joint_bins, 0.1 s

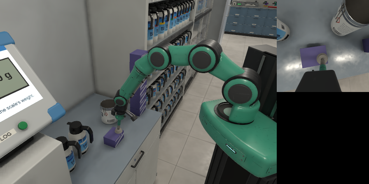R joints 49 59 30 60 -21 21 17, 390 -433 52, 4 -25 -97, -73 -66 14, 40. Torso joints 802. Camera 564 440 816, -28 -82 -49, -95 31 1

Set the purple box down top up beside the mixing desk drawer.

127 127 129 128 126 129 131 255 128
